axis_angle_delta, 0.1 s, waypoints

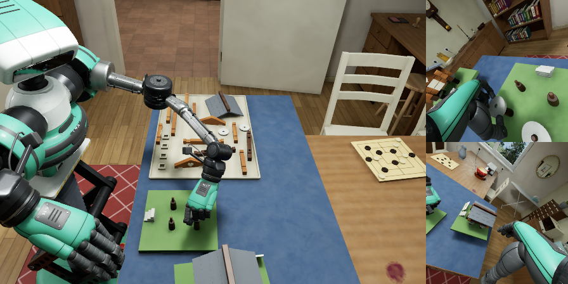R 378 -462 400, 0 0 -100, 100 0 0, 96, tips 15 -12 123, 21 106 124, 4 106 125, -13 107 122, -28 104 102. L 511 -120 79, 0 -3 -100, 36 93 -2, 25, tips 17 -20 107, 16 -73 108, 6 -45 63, -10 -43 56, -22 -42 51. Base. Camera 621 -741 915, -8 76 -64, 99 13 3

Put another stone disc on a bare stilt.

right position: 0.0 0.1 0.0; rotation: 0.03 1.00 -0.07 0.3
left position: 0.1 0.1 -0.6; rotation: -0.46 -0.84 0.30 0.4; gripper: 1.0; thumb: 0.0 -0.4 -0.1; index: 0.1 0.7 -0.2; middle: 0.0 0.1 0.1; ring: 0.0 0.0 0.0; little: 0.0 0.0 0.0
base: 0.0 -0.1 0.0
